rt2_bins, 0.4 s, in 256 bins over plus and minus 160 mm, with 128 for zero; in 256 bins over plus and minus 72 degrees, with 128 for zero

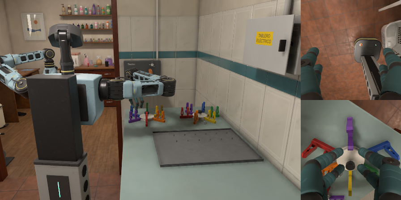R 418 -280 105, 9 -11 -99, 78 63 0, 26, tips 18 -21 131, 19 21 131, -19 20 131, -19 -21 131. L 406 284 225, 0 0 -100, 0 -100 0, 112, tips 19 66 131, 19 -66 131, -19 -66 131, -19 66 131. Base. Camera -1050 -517 582, 95 10 -28, 10 -100 -1

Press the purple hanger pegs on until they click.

0 130 126 113 128 128 128 195 128 128 128 128 128 128 128 128 128 128 128 128 128 128 128 128 128 128 0 128 128 128 128 128 128 128 128 128 128 128 128 128 128 128
